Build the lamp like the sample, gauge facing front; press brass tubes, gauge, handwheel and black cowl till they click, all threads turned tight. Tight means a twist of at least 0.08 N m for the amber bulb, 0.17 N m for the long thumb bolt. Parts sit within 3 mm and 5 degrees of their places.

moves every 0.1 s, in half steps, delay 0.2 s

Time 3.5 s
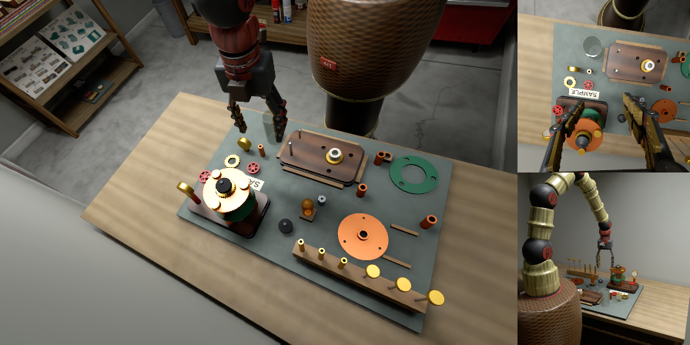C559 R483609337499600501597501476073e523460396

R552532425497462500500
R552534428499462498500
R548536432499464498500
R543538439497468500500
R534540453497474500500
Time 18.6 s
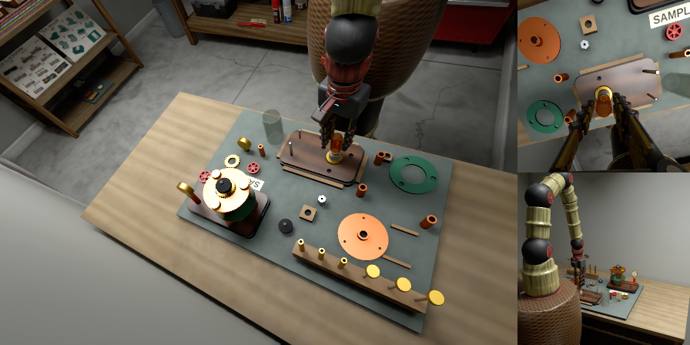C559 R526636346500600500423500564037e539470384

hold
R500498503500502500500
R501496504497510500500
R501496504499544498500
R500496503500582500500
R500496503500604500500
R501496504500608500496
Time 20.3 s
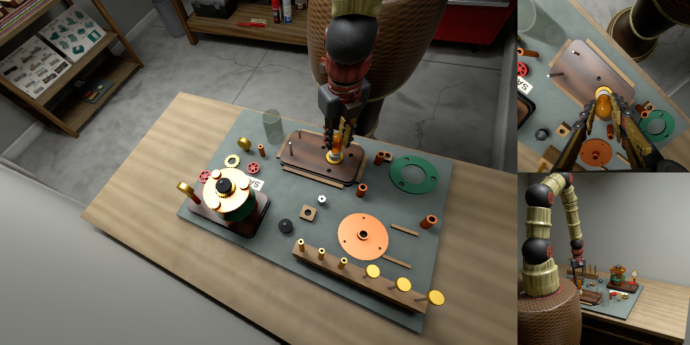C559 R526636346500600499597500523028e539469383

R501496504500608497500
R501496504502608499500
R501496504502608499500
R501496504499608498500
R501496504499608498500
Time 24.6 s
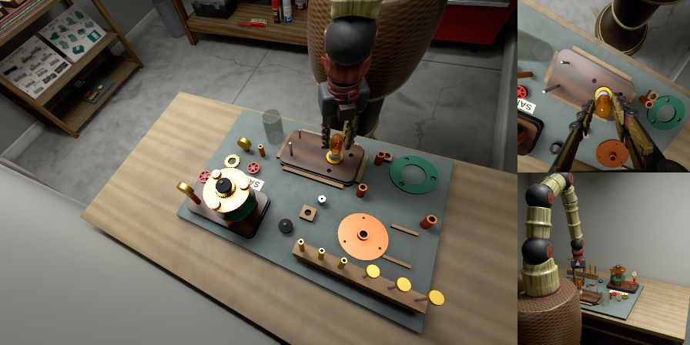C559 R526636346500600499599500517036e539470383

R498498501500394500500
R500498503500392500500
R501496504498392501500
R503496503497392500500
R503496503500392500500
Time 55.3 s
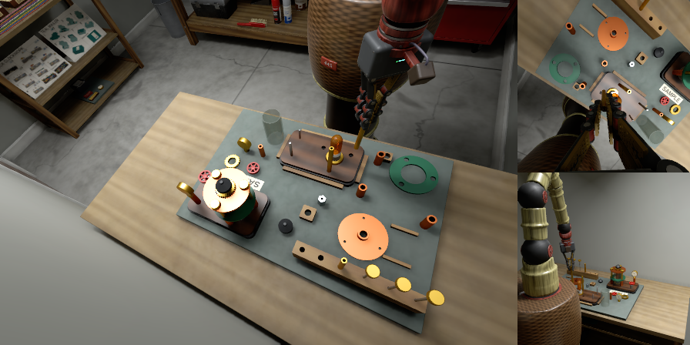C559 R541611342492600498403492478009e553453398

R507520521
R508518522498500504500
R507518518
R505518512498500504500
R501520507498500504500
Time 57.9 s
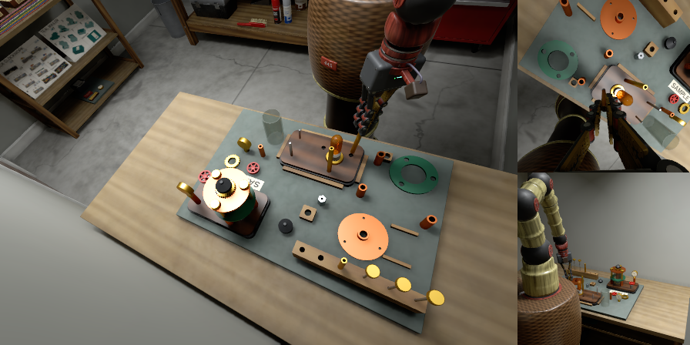C559 R542625347486599497404486477009e558475416

Re503538532
R501496502
Re503528519
R500498503
hold
hold
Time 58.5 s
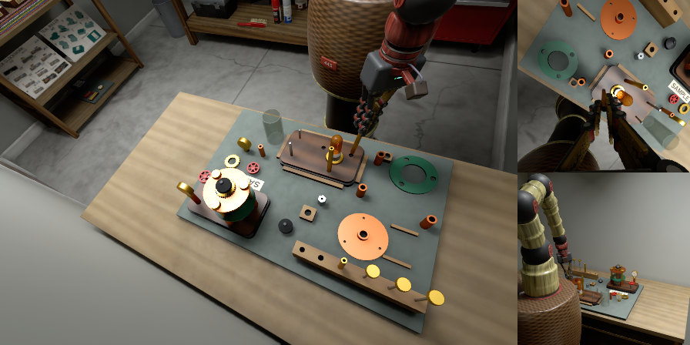C559 R542625347486599497404486477009e558478419

R501494504500488503500
R501494507499476506500
R502496509498472504500
R502496509500474503500
R501496507500484503500
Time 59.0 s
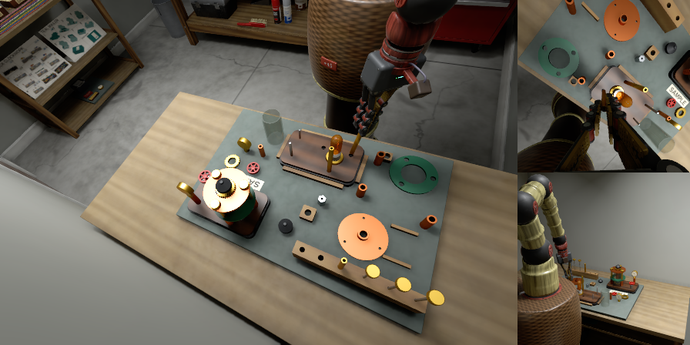C559 R542625347485599495406484469009e559478420

R500496503500494500500
hold
R498496501500500500500
hold
hold
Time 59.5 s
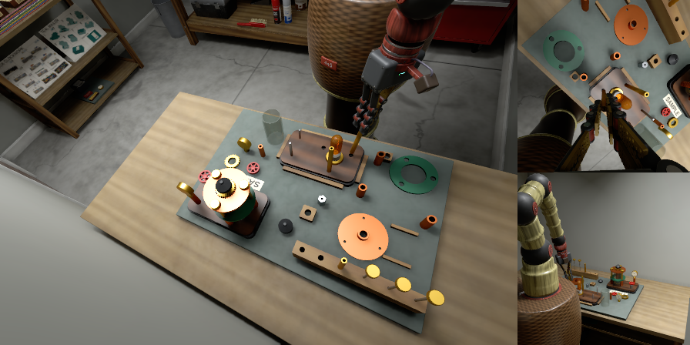C559 R543625348484599493411483458009e559478421

R501496504
hold
hold
R501496504
hold
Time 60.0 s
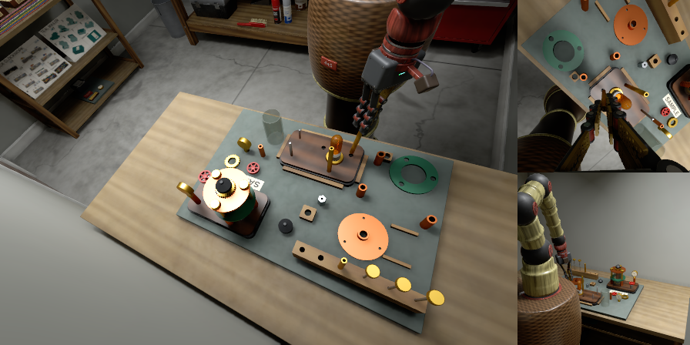C559 R543625348484598493411483458009e559478421

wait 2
R497504503
R497510503
R500512503498500501500
R501508502
R501506504
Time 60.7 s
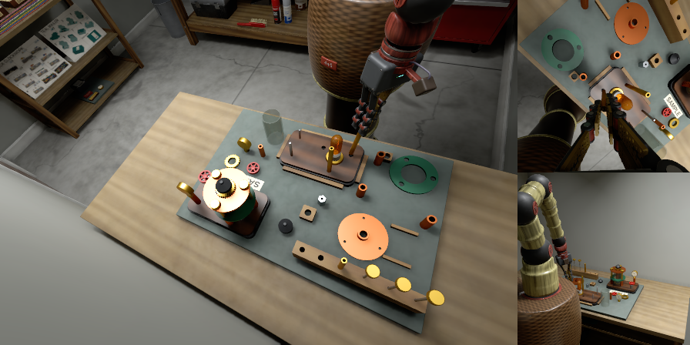C559 R542627348484598493411483458009e559478420

R501502504
R501500504
R503500503
hold
R500500503
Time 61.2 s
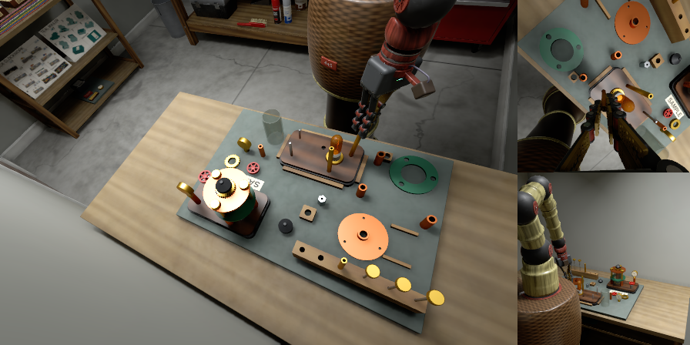C559 R543629348484598493411482458009e559480420

R493498501504500492500
R486498496506500485500
R479498494509500482500
R479498494509500482500
R487496497505500488500
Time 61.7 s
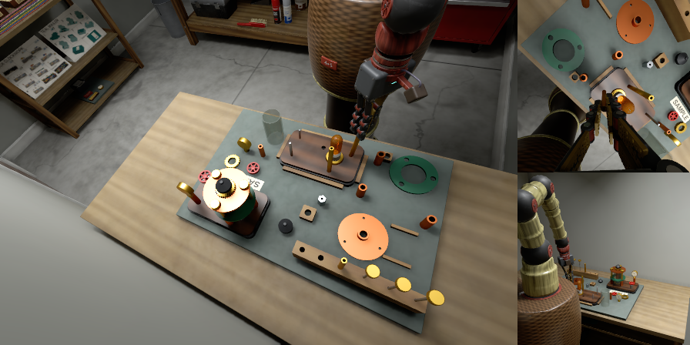C559 R541629347491599496410490457009e557479416

hold
hold
R503494503
hold
hold
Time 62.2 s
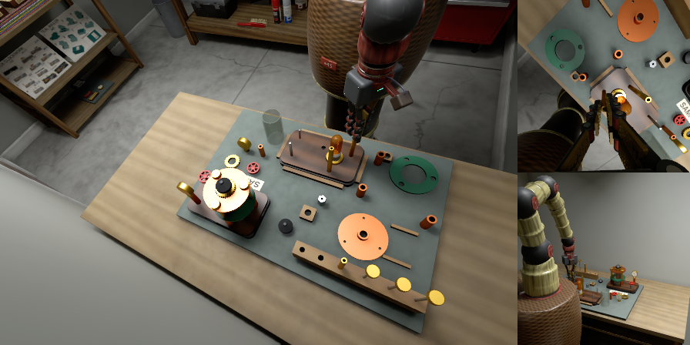C559 R539630347498600499410498457009e554479412

R497496500
R497496500
hold
hold
hold
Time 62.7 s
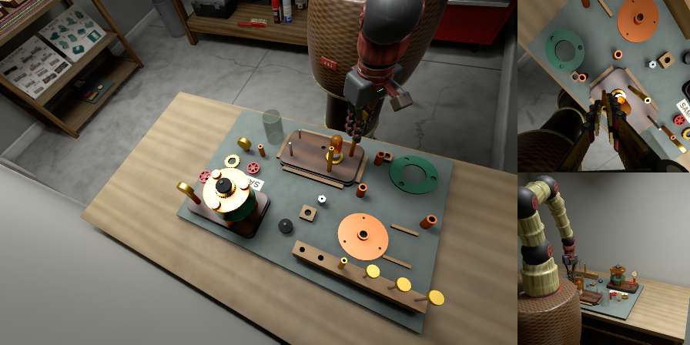C559 R538629346498600500410498457009e553480412

R498502501
R497506503499500498500
R497510503
R498508501500500500500
R500514503
R500518503
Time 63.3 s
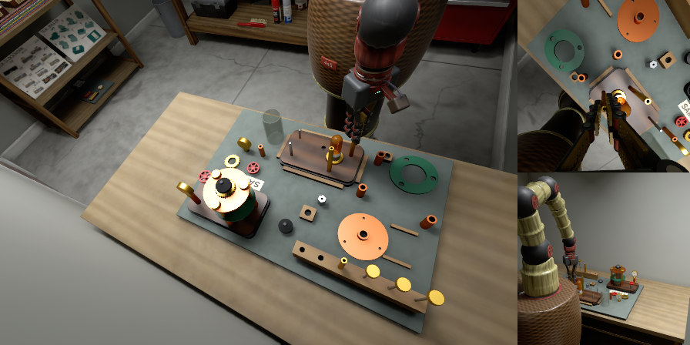C559 R538630346500600500410500457009e553480411

hold
hold
hold
hold
R500510500
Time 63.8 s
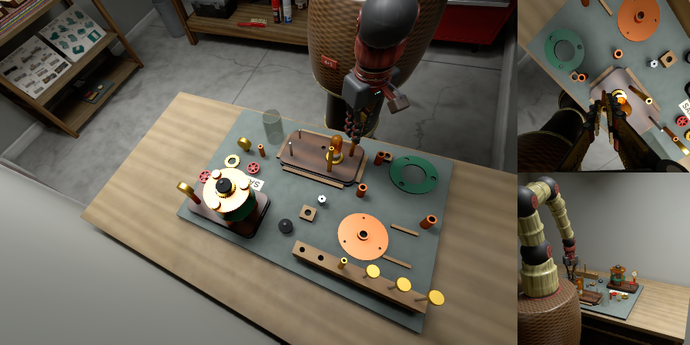C559 R538631346499600500410499457009e552481410

R500504500
R500498500
R498494501
R497492500
hold
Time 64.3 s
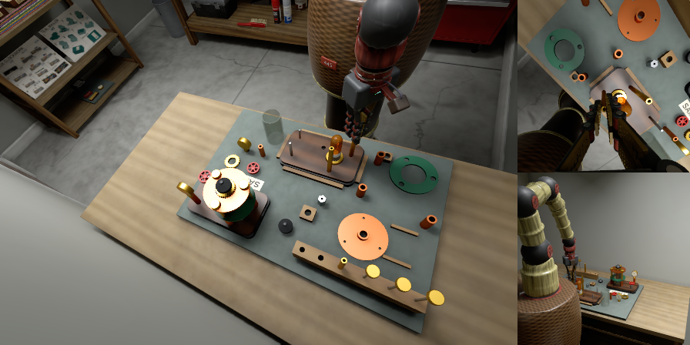C559 R538631346499600500410499457009e553481410

hold
R501496504500500500500
hold
hold
hold
R501496504500500500511
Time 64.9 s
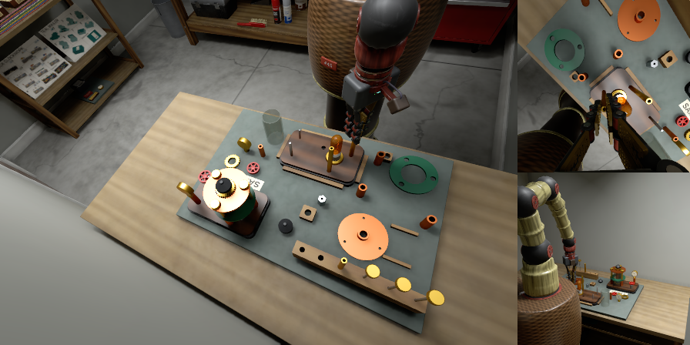C559 R538631346499600500410500457009e553480411

hold
hold
hold
hold
hold
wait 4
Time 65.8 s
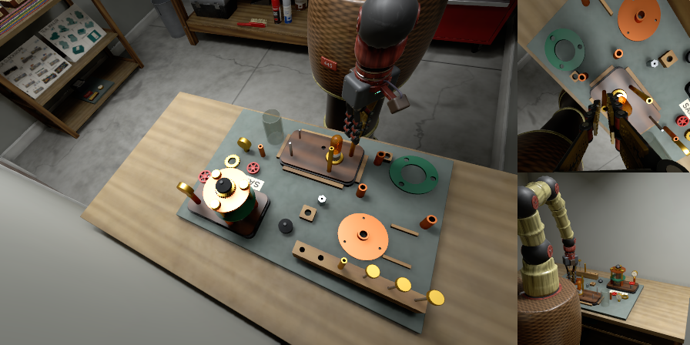C559 R538631347499600500410500457016e553480411

R498486501
R499460498498498501500
R496440485
R490440459500500500500
R482456432
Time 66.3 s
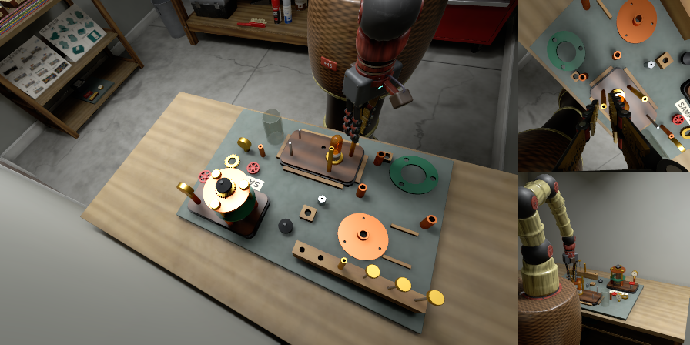C559 R538626346499600500410499457020e553478413

R477480413
R475496404
R475502404
R476502405
R477500410
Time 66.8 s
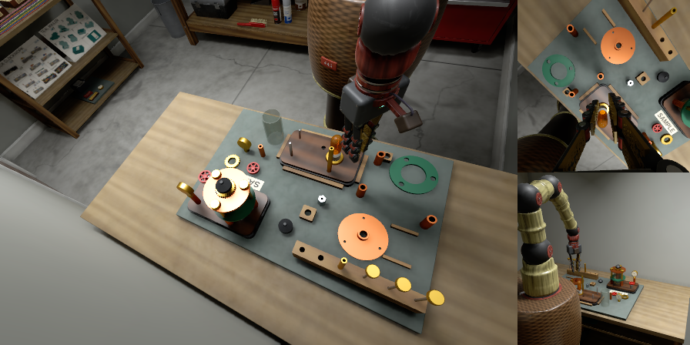C559 R533619324499600501410500457020e551479402

R477500407
R476500405
R475502404
R475502404
R476502408
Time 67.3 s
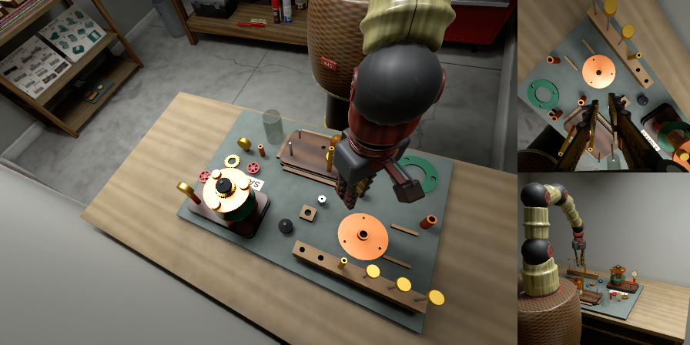C559 R526620298499600501410500457020e546489383

R478502417
R483502429
R485504445
R490506459
R495512481
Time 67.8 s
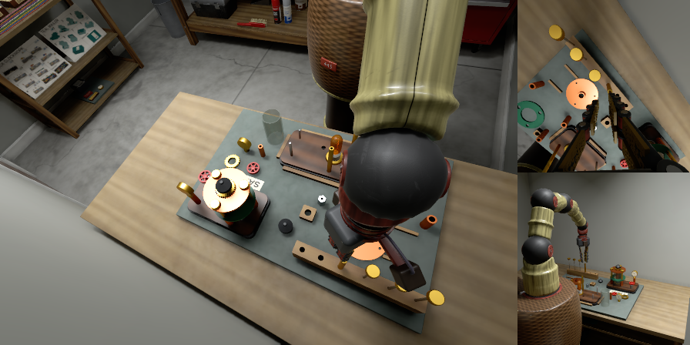C559 R520622275499600501410500457020e542502367

R499512496
R500506503
hold
hold
hold
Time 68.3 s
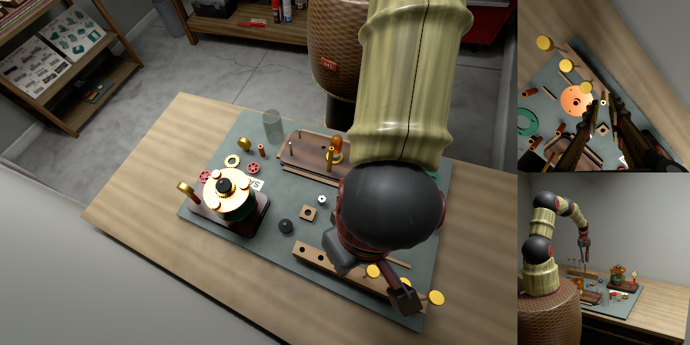C559 R519625270499600500410499457020e541508362

hold
R501496504
R502494506
hold
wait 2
R500496503500500500506
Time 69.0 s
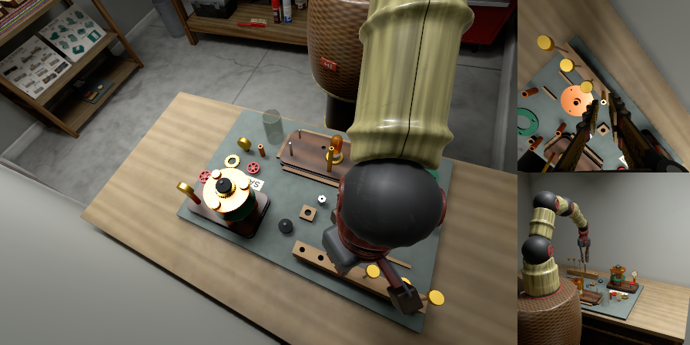C559 R519625271499600500410499457020e541507363

hold
hold
hold
hold
hold
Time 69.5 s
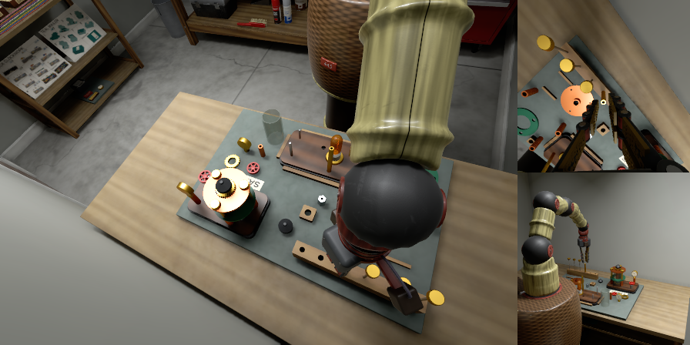C559 R519625271499600500410499457021e541508363

R501498504
R499506506
R499518506
R498526504499500498500
R500530503
